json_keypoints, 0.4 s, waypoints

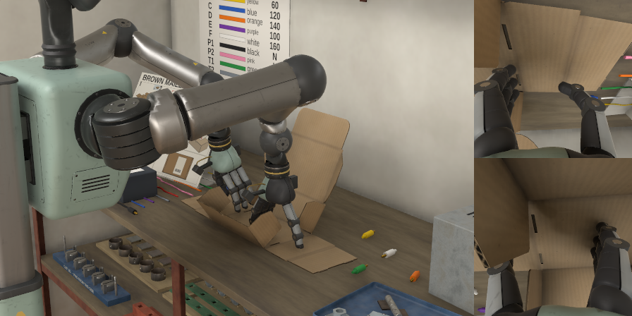R 545 -75 867, 5 1 -100, 0 100 1, 126, tips 0 -76 145, 23 75 146, 0 74 146, -23 74 147. L 577 175 885, 23 7 -97, 0 100 8, 67, tips 0 18 142, 23 -66 147, 0 -67 147, -23 -67 147. Base. Camera -546 -1417 1591, 56 77 -30, 81 -59 -1
{"right": {"points": [538.4, -75.7, 987.3, 544.7, -147.7, 866.9, 544.4, -1.6, 868.1], "thumb": [0.0, -75.6, 144.8], "index": [23.0, 75.1, 146.5], "middle": [0.0, 74.4, 146.4], "ring": [-23.0, 73.9, 146.6]}, "left": {"points": [549.1, 166.6, 1001.9, 576.8, 219.0, 888.8, 576.5, 132.0, 882.1], "thumb": [0.0, 18.1, 141.8], "index": [23.0, -66.0, 146.9], "middle": [0.0, -66.8, 147.3], "ring": [-23.0, -66.7, 146.7]}, "base": [0.0, 0.0, 0.000]}

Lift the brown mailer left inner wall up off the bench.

{"right": {"points": [537.0, -74.8, 974.5, 543.6, -143.9, 854.8, 543.6, -6.3, 854.5], "thumb": [0.0, -63.0, 148.9], "index": [23.0, 57.9, 152.0], "middle": [0.0, 72.3, 146.8]}, "left": {"points": [546.2, 225.1, 1016.3, 567.2, 286.8, 902.3, 566.3, 180.8, 894.4], "thumb": [0.0, 52.0, 145.3], "index": [23.0, -48.1, 146.9], "middle": [0.0, -49.8, 147.0], "ring": [-23.0, -48.1, 146.9]}, "base": [-0.1, 0.0, 0.000]}
